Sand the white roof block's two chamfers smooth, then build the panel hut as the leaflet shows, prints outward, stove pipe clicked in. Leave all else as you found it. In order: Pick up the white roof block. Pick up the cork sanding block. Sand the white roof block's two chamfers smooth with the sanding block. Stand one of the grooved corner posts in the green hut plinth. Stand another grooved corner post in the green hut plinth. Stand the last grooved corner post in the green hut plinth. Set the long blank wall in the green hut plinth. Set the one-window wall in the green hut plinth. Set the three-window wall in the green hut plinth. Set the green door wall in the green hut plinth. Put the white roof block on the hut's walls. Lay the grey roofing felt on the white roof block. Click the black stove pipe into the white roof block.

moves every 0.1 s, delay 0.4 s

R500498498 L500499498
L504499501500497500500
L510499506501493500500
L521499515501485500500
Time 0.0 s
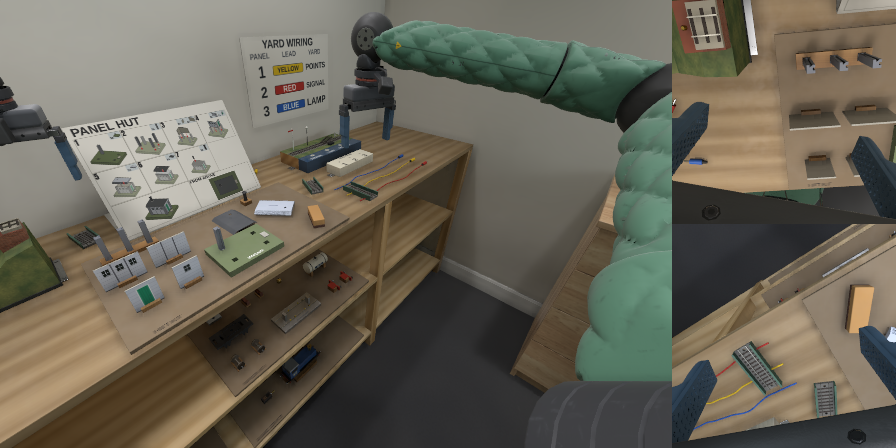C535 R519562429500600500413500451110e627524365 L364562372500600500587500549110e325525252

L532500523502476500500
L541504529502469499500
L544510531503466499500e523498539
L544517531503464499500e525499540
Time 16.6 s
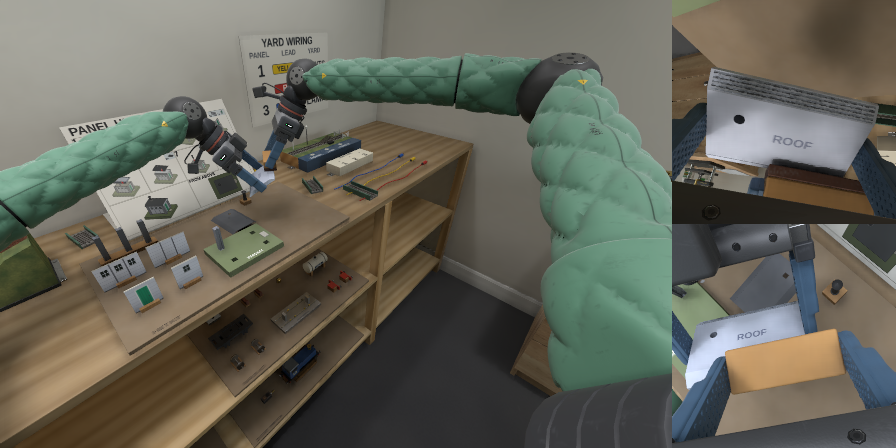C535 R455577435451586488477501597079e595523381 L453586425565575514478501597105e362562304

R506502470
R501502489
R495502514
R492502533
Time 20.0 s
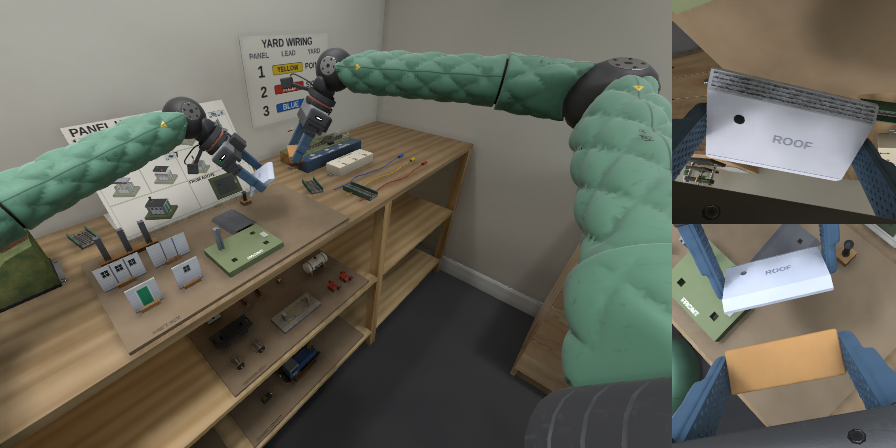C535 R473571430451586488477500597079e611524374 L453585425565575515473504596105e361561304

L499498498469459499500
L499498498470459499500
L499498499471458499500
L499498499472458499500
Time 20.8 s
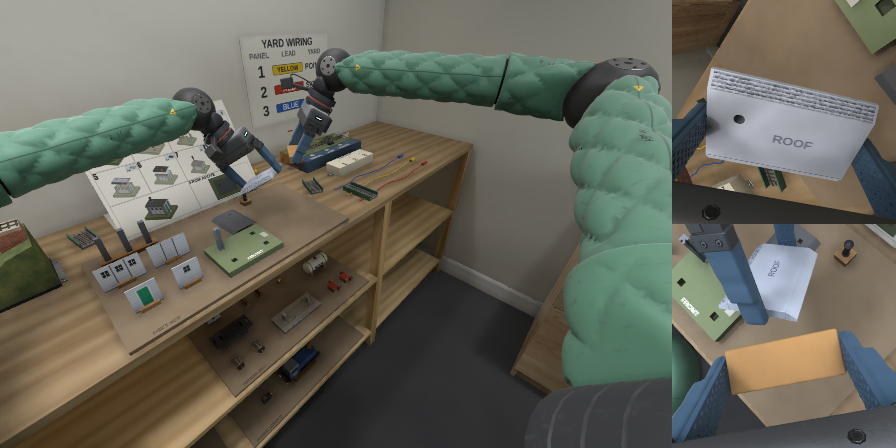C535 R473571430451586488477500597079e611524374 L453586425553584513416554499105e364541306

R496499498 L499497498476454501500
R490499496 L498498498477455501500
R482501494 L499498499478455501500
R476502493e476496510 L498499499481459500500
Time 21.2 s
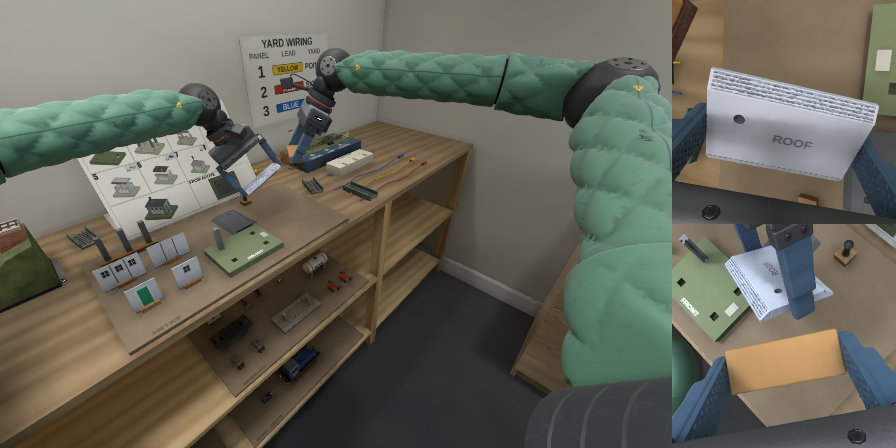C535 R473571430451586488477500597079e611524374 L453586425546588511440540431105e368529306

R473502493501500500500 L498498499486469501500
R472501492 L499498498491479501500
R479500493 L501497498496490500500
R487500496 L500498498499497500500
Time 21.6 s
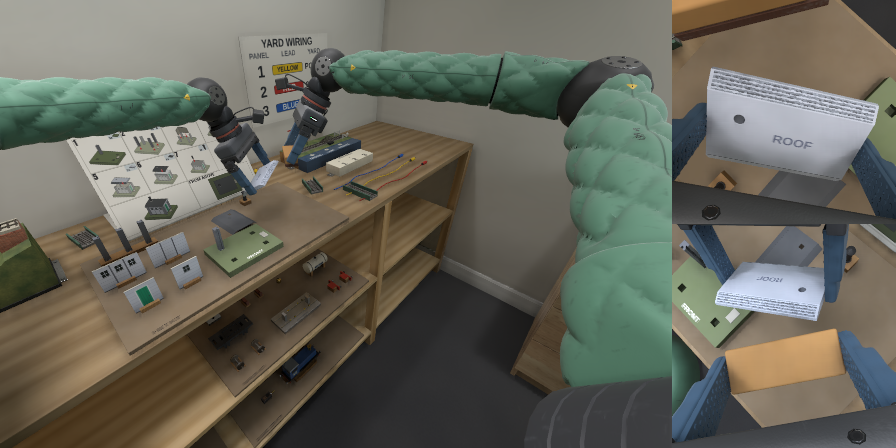C535 R468571428451586488477501597079e606523376 L452586425539592509496511401105e373518307

R494499498
hold
hold
hold
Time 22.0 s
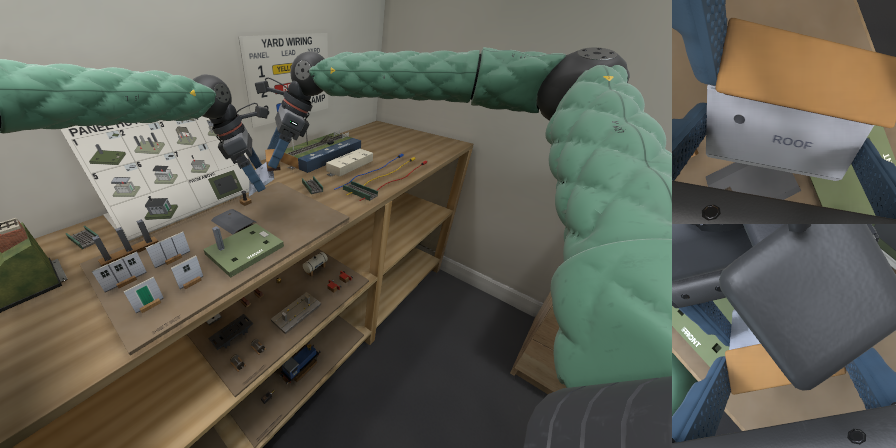C535 R458572426451587489477500597079e600521379 L452585425536593508522500403105e376515307

hold
R499498498
L499499498
R499498498
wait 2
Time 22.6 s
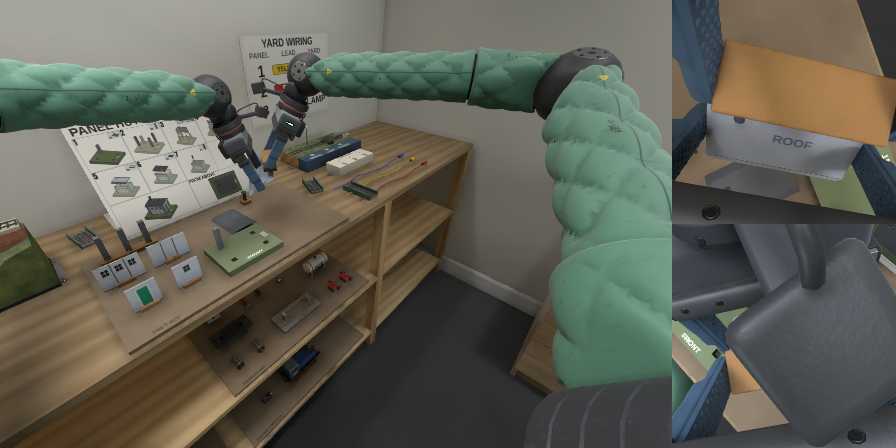C535 R457573426451586489477500597079e599521379 L452585425536593508522500403105e376515307

hold
R500504499 L500498499
R500509499500499499500 L500498499500499499500
R500510499 L500498499
R500506496500500500500
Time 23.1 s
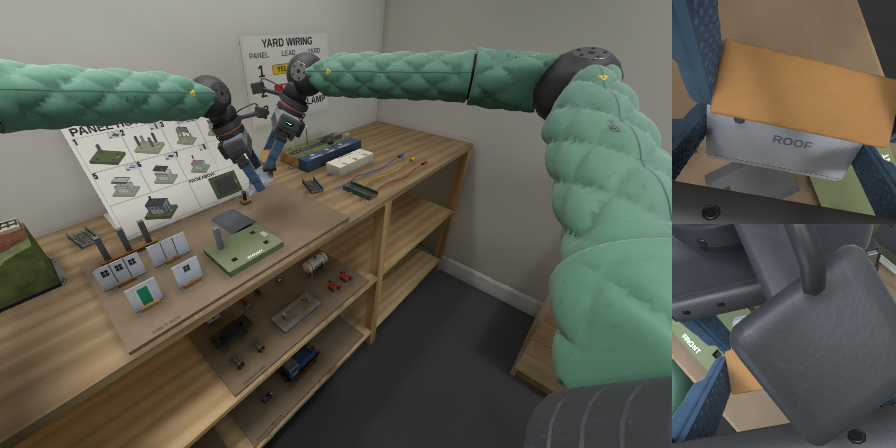C535 R457573426451586489477500597079e599521379 L452586425536593508522500403105e376515307

R504502480
R508501466e511501496
R507500472
R502500490
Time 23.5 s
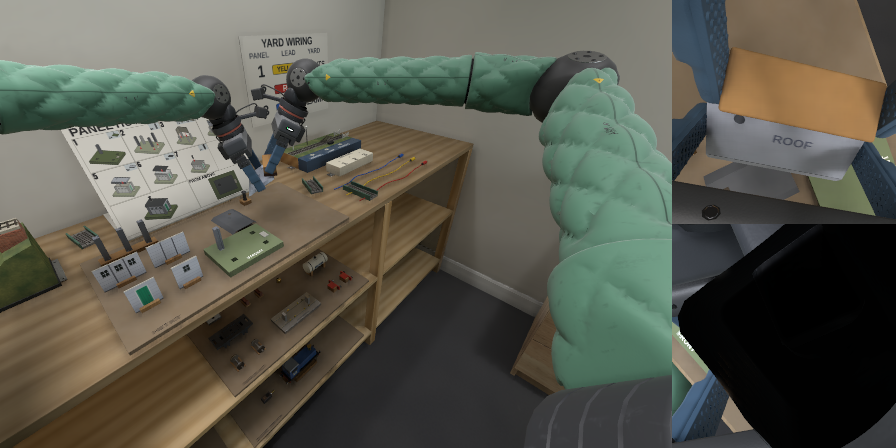C535 R457576426451587488477500597079e599522379 L452586425536593508523500403105e376515307

R495502515
R491502534
R489502544e468506514
R489501541e468505513
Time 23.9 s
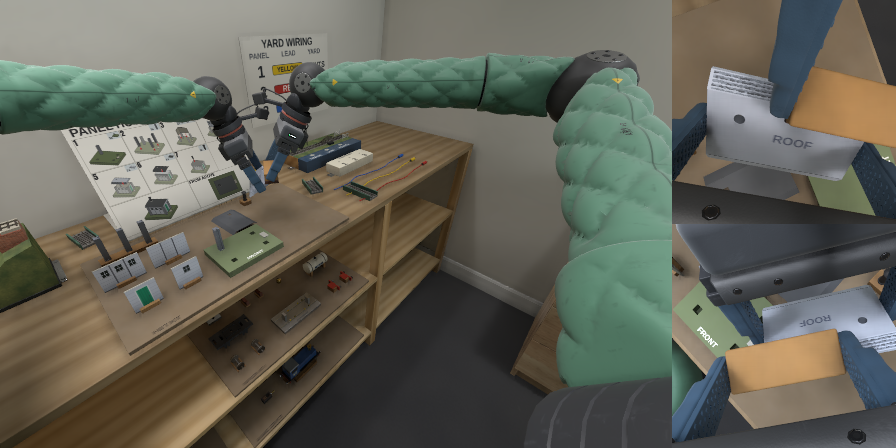C535 R459576417451586489477499597079e604522378 L452586425536593509523501403105e375515307

R493500525
R498499506
R504499483
R508500464
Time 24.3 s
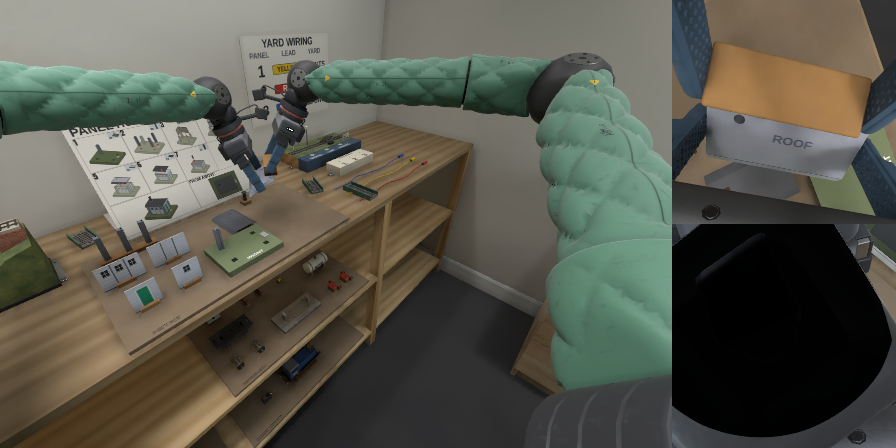C535 R455577432451586487476501597079e595523381 L452586425536593508523499403105e376515307

R510501454e517501494
R510501456e515500494
R506501471
R501502490
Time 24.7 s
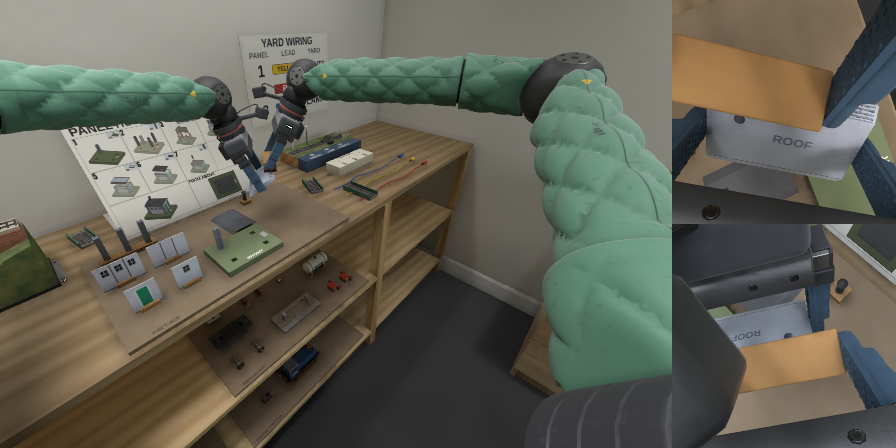C535 R457576428451586488477500597079e598523380 L452586425536593508523500403105e376515307

R495502514
R491502533
R489501543
R490501540e468505513
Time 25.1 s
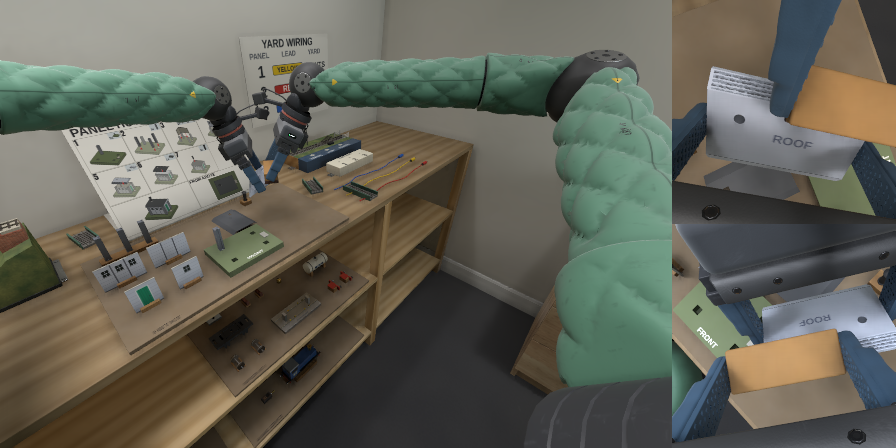C535 R459576418451586489477499597079e604522378 L452586425536593509523500403105e375515307

R494500525
R498499506
R504500482
R508500464
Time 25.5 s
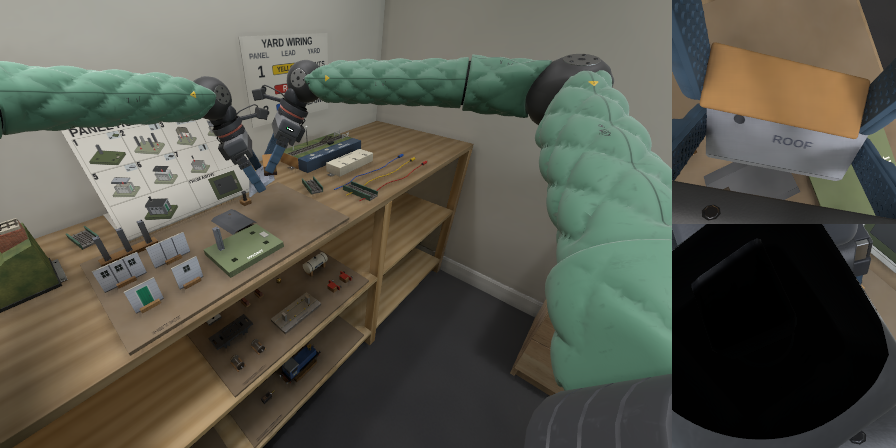C535 R455577432451586487476501597079e595523381 L452586425536593508523499403105e376515307

R510501454
R510501455e515500494
R506502470
R501501490
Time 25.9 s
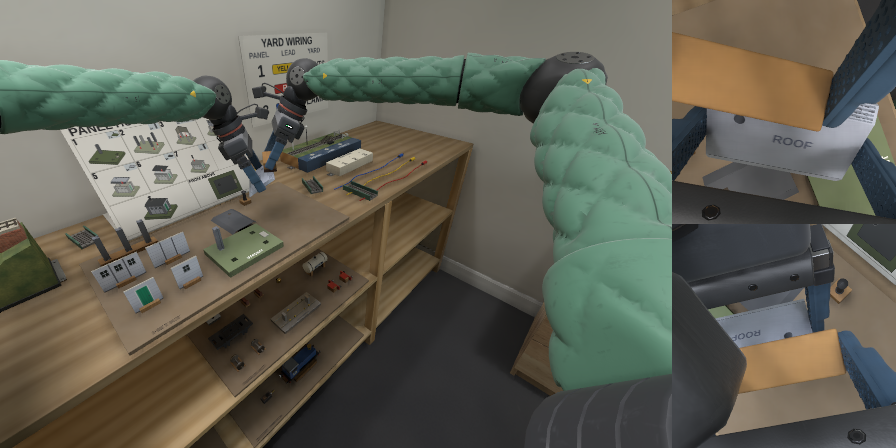C535 R457576428451586488477500597079e598523380 L452586425536593508523500403105e376515307

R495502515
R491502533
R489502542
R490501541e468505513
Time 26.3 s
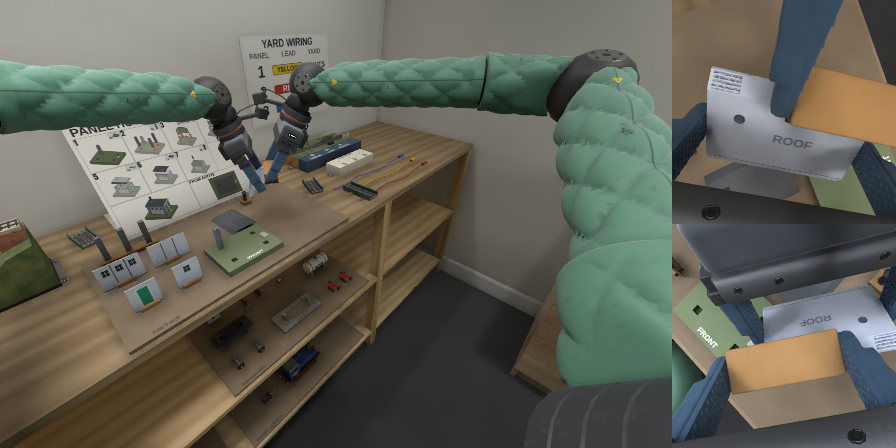C535 R459576417451586489477499597079e604522377 L452586425536593509523500403105e375515307

R494500525
R498499505
R504500482
R508500464
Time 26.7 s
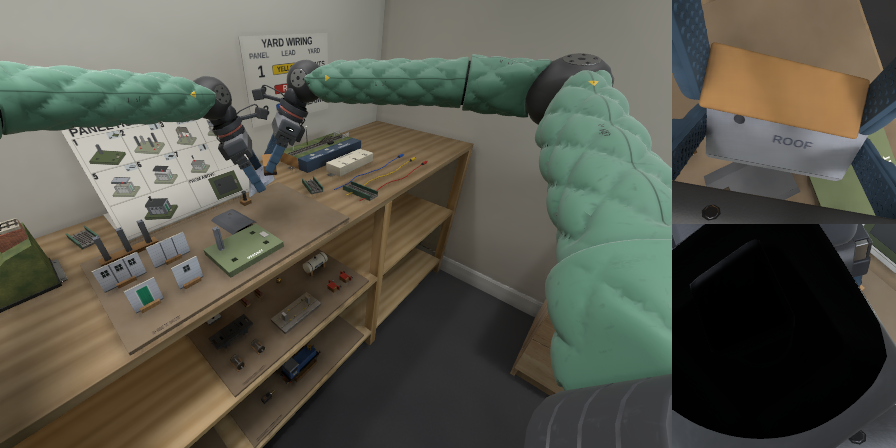C535 R455577433451586487476501597079e595523381 L452586425536593508523499403105e376515307

R510501455
R509501456e515500494
R506502470 L499496499500500499500
R501501489
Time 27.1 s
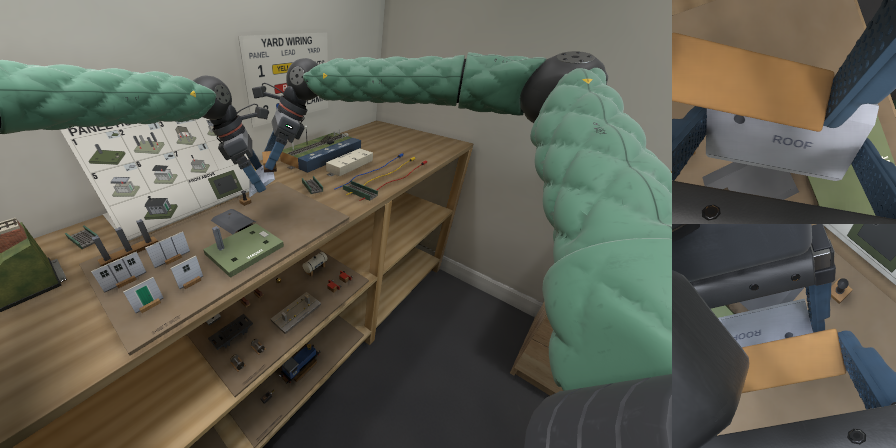C535 R457576428451586488477500597079e598522380 L452586425536593508523500403105e376515307

R495502514
R491502533
R489502542
R490501541e469506513 L500496498
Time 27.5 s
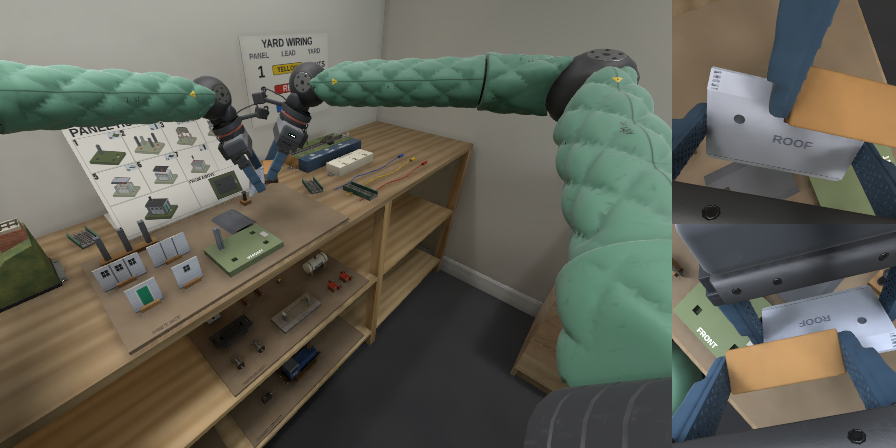C535 R459576417451586489477499597079e604522377 L452586425536593509523501403105e375515307

R494501525e477503509
R498500506
R504500482
R507500467
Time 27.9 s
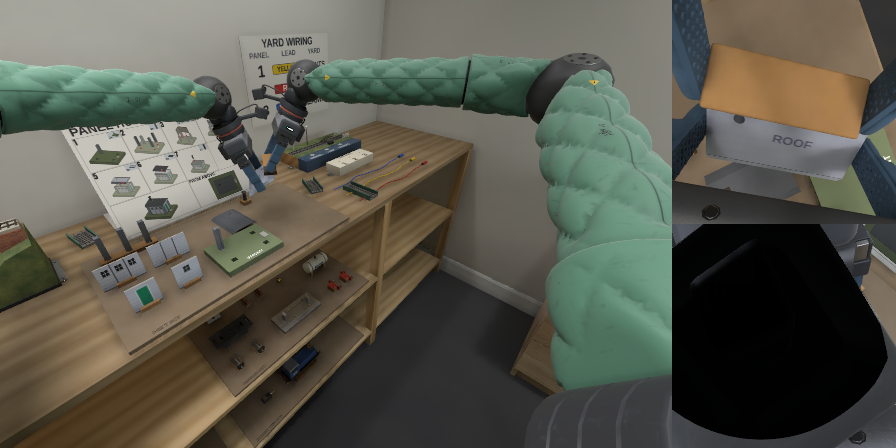C535 R455576432451586487476501597079e595523381 L452586425536593508523499403105e376515307

R506498472
R503496488
R506493499
R514490502
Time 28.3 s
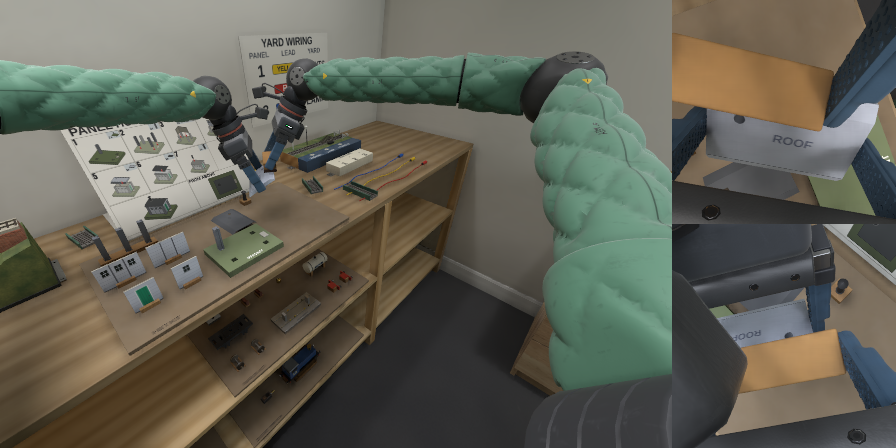C535 R456576429451586489477500597079e598522380 L452586425536593508523500403105e376515307

R527486505e514503495
R535486506e518503493
R532489505
R522493503
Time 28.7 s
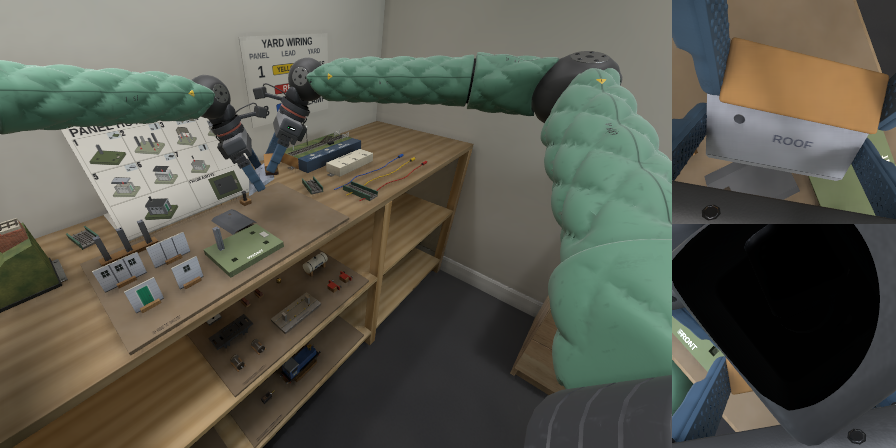C535 R460574427452587488477500597079e602522378 L452586425537593508523500403105e376515307

R509496501
hold
hold
hold
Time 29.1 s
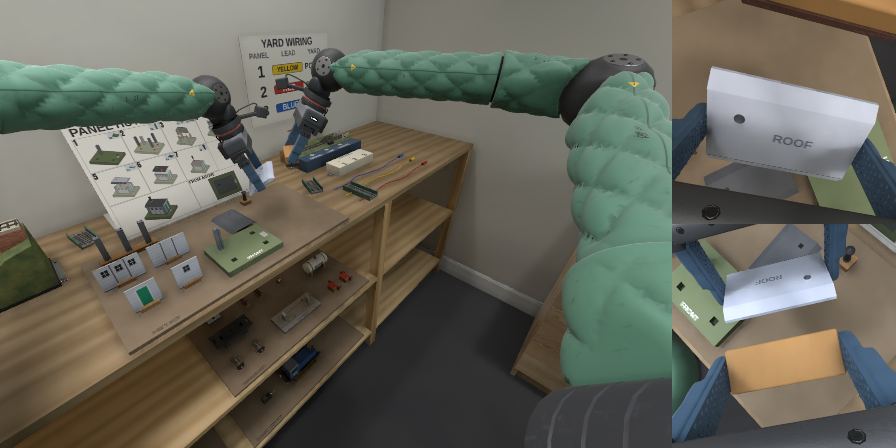C535 R472570430451586488477500597079e610523375 L452585425537593509523500403105e375515307

hold
hold
hold
L501498499
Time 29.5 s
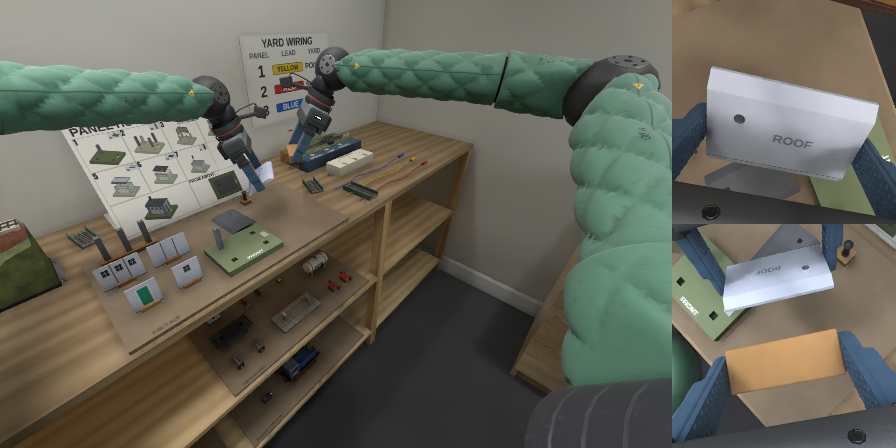C535 R473570430452587488477500597079e611523374 L452586425537593508523500403105e375515307

hold
hold
L499498498
hold
R501502498 L497496495501503501500
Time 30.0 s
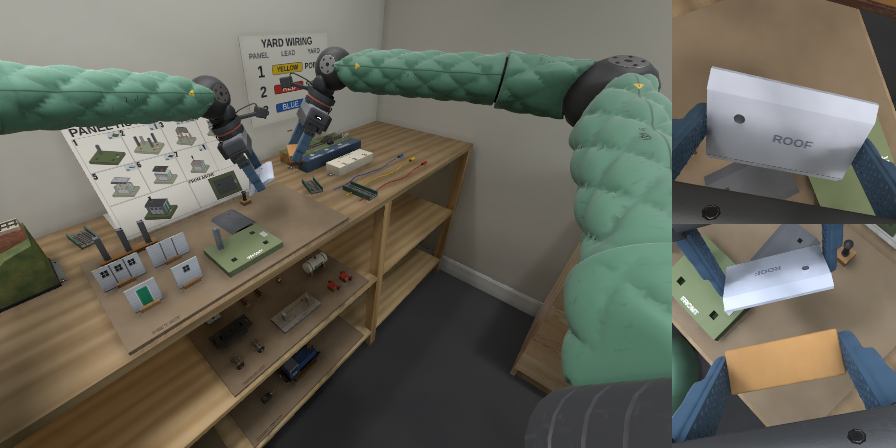C535 R473570430451587488477500597079e611523374 L452586425537593508523500403105e376515307

R503510497 L494493490503509502500
R507523496500499500500 L487491481507520503500
R512538494500498500500e505518502 L478489470510532504500
R515550493500498500500e506522502 L469490460512540505500
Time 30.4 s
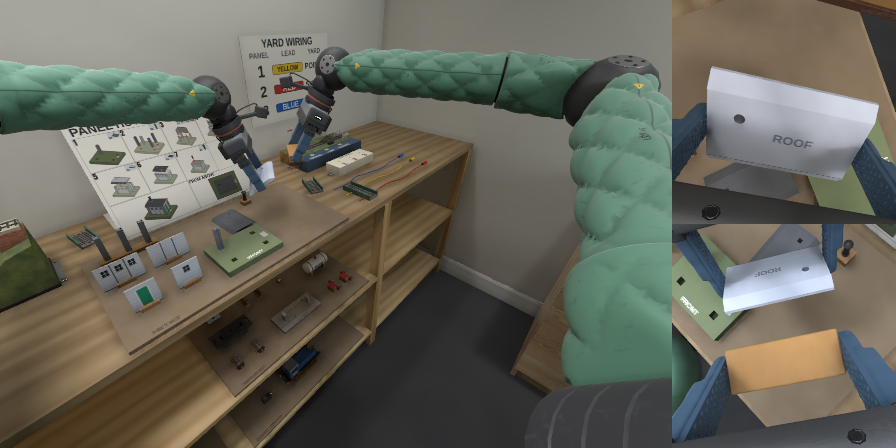C535 R473570430451587488477500597079e611524374 L452586425537593508522500403105e375515307

R516554492500498500500e508525501 L467494456513544505500
R517556492500498500500e507525501 L465498453513546505500
R516552494501498500500e505522501 L466499453513547505500
R513544494500498500500e502519502 L465499452513549505500
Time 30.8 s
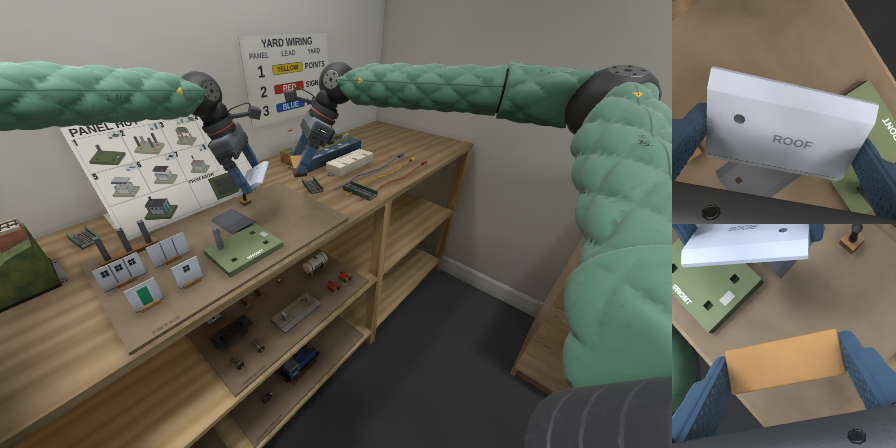C535 R476583428452587487475500597079e615530374 L445582416534594507488512401105e364515298

R509532496e499515503 L465499452512549504500
R504518498e496510504 L465498452511548504500
R501508498e493506505 L465499452511548504500
R500503498e492503505 L466499453510548503500
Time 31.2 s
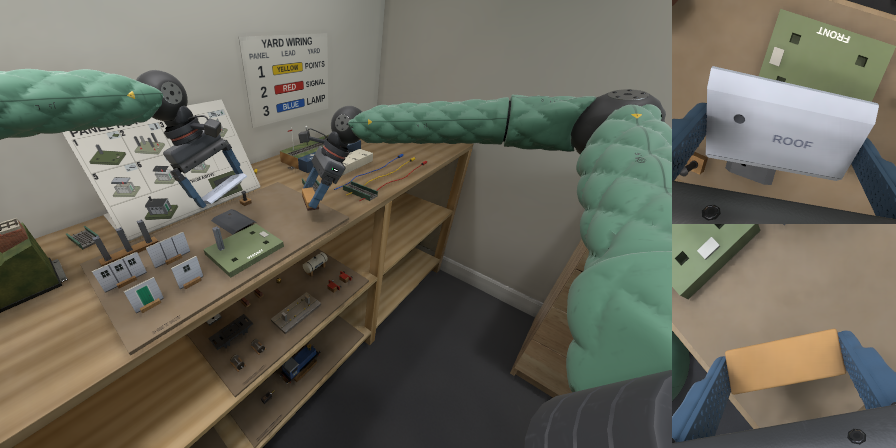C535 R483606426452587486472500596079e620538373 L431582397531595504430525434105e347519284

R500500499 L466499453509548502500
L465499453509549502500e476517465
L465500452509549502500e477517463
L466499452508549501500e479517463
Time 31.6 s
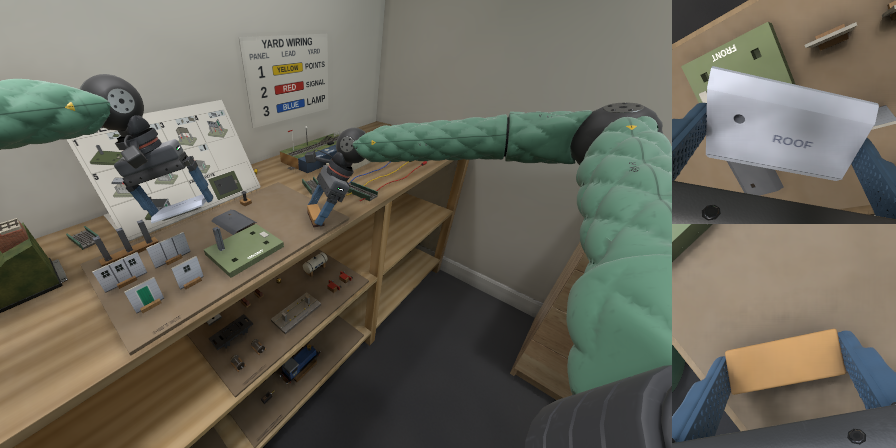C535 R485614425452587485472500596079e620540373 L417582378526597500403526500105e333525268

L465499452507549501500e480517461
L465499452507549500500e482516460
L465500452506549500500e484516460
L465499452506550499500e485517458
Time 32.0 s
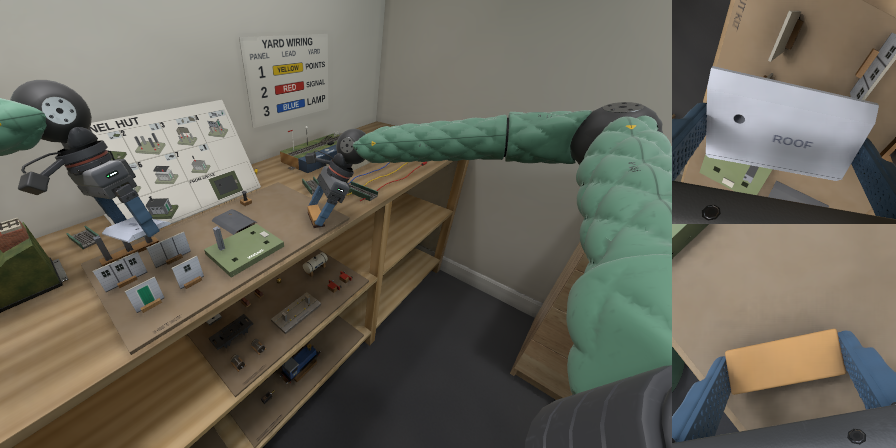C535 R485614426452587486472500596079e620540373 L403582359522597497426519565105e323531251

L466498453505549499500e488515460
L465499454505549499500e489515458
L467499455504546498500e491515459
L474499463503538498500e494511467
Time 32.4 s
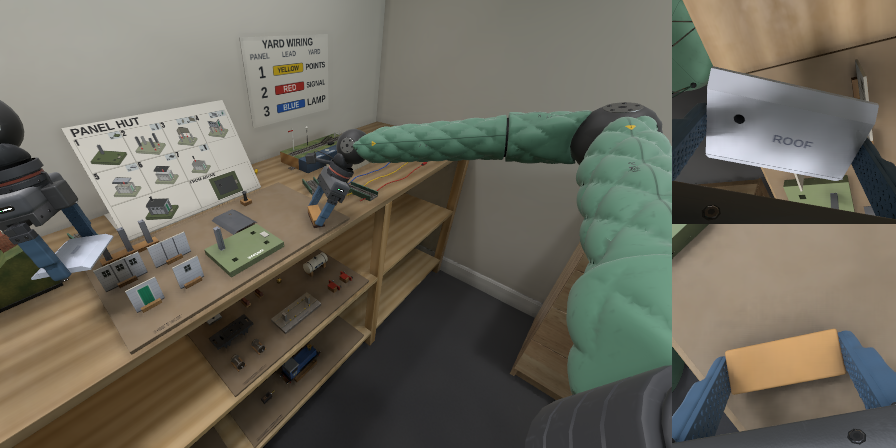C534 R485614426452587486472500596079e621540373 L389582340518598493487509599105e315537232

L481499474502527499500
L489499485501516500500
hold
hold
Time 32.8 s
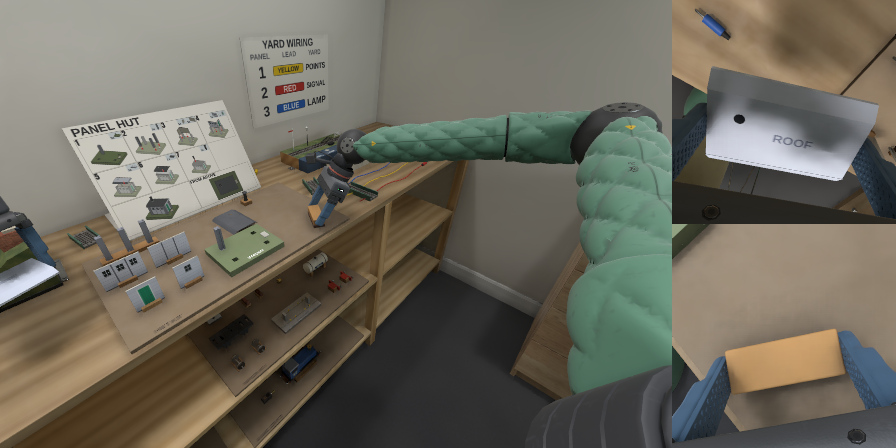C534 R485614426452587486472500596079e621540374 L375582322514598490552501585105e312542213

hold
hold
hold
L500499499
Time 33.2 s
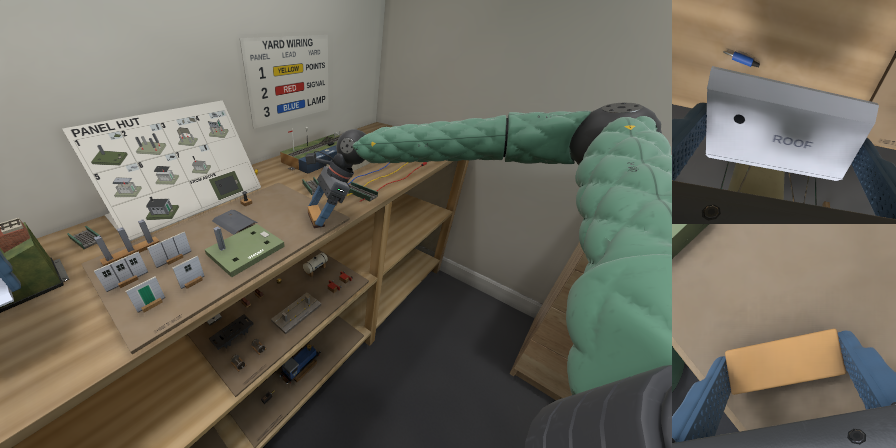C534 R485614426452587486472500596079e620540374 L371582317512599488568500573105e311543209

hold
hold
R500498499501500500513 L500499499
hold
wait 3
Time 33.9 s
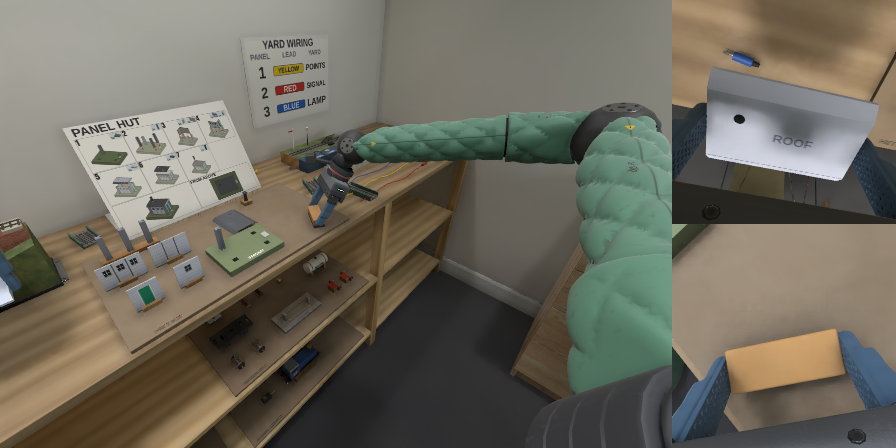C534 R485614426452587486472500596079e621540374 L371582317512599488568500573105e311543209

hold
hold
hold
R501499499
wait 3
R500494499
R499487499500500499500
R497474498499502498500
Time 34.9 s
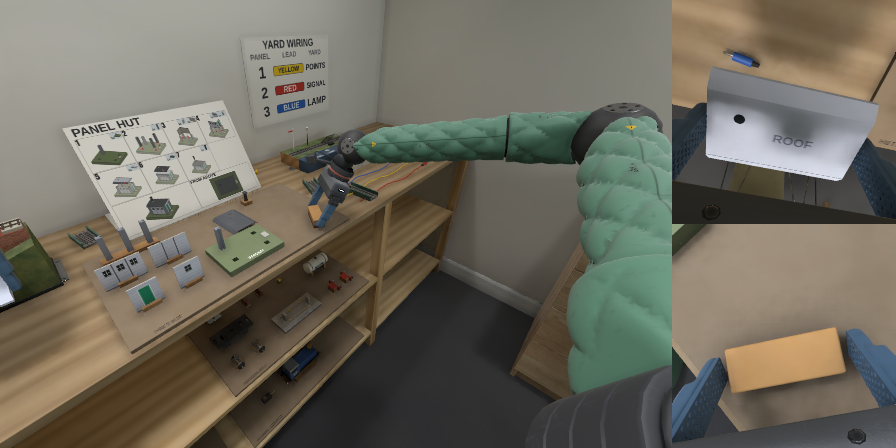C534 R485614426452587486472500596092e621540374 L371582317512599488568500573105e311543210

R493463497498505496500
R484460494497508494500e479477508
R472465491496511492470e467473513
R460479488496513491500e456473517
R449490485497514491460e443475521 L499499499
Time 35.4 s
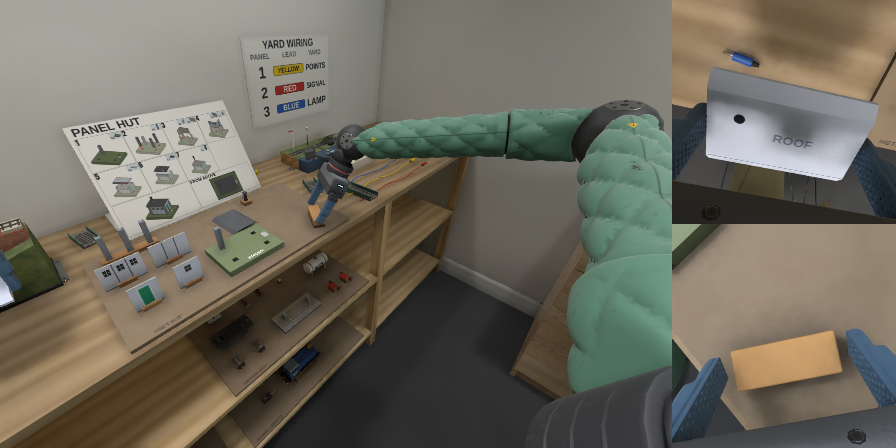C534 R485607426453587486474501596092e620537374 L371582317512599488568500573105e311543209

R445497483497514491460e438476520
R443498482497514491468e434477518
R443499482498515491500e430479516
R442499482498515491500e426481513
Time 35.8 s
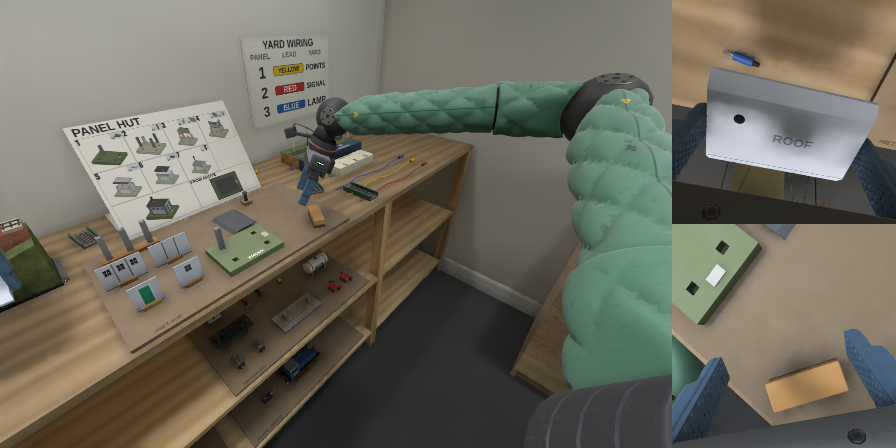C534 R472596423461592488490509599067e605525379 L371582317512599488568500573105e311543210

R443498483498515492500e426483509
R443499483499515492500e424484505
R445499483500515492500e425486501
R444499483500515492500e422489498
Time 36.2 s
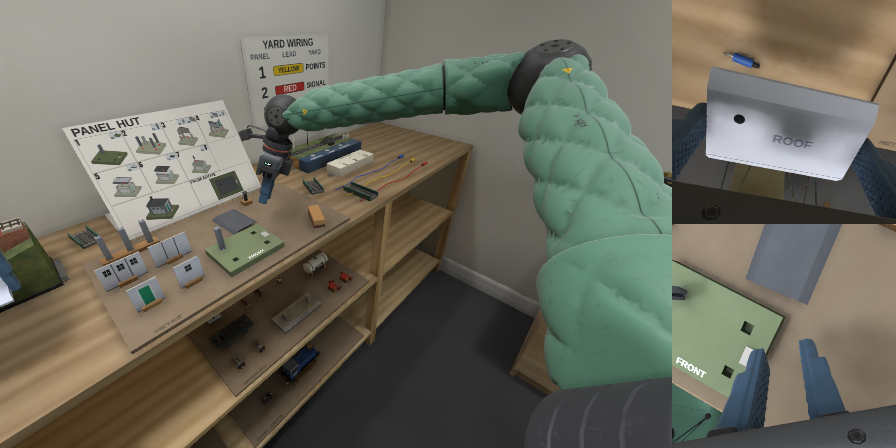C534 R448596416472596492513512598024e579515385 L371582317513599488568500573105e311543209

R445498484500515492500e423492494
R444499483500515492500e421496491
R444499483501516493500e422498487
R445499484502515493500
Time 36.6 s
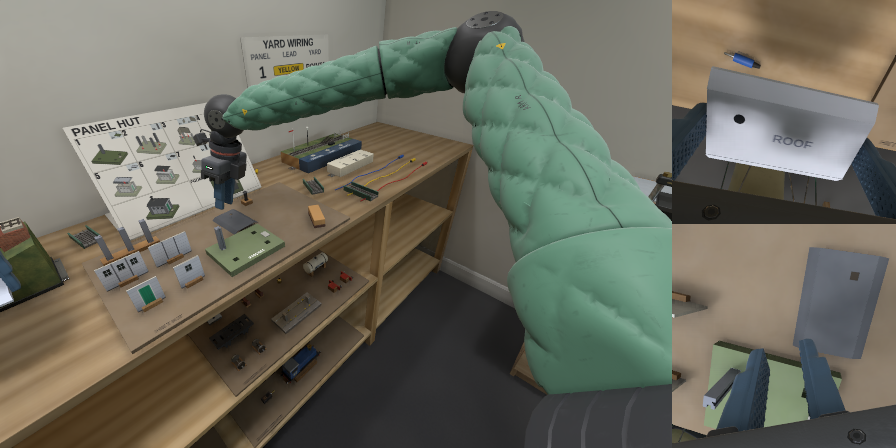C534 R424596409482598495535511593024e550507385 L371582317513599488568500573105e312543209

R451499486502513494500
R459501487502512495500
R474502491501508497500
R488502496501504498500
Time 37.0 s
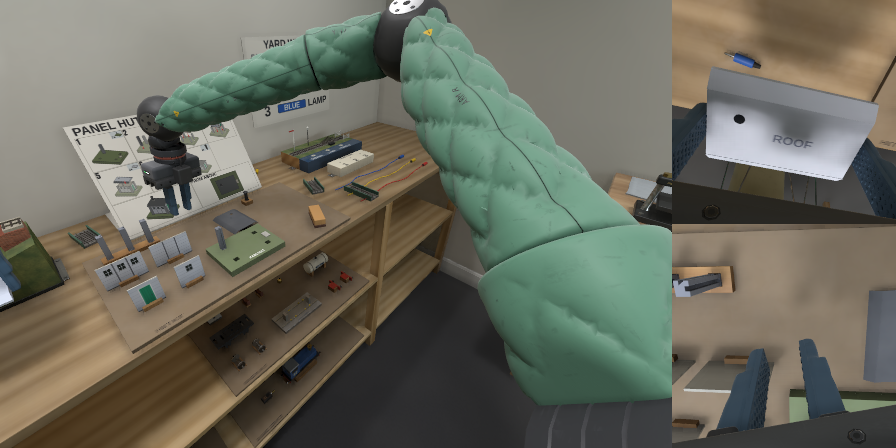C534 R400596402493600498556506582024e521503379 L372582317513599488568500573105e312543210

R497500499
hold
hold
hold
